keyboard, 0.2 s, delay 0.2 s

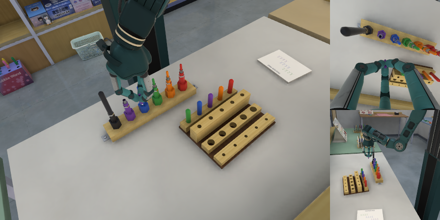R -111 394 381, 0 100 -1, 94 0 34, 1, tips 0 -8 151, 9 5 151, -7 4 151. Camera 546, -9 77 64, 99 11 0

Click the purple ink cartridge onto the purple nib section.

> a20 r1 w10 e6 z4
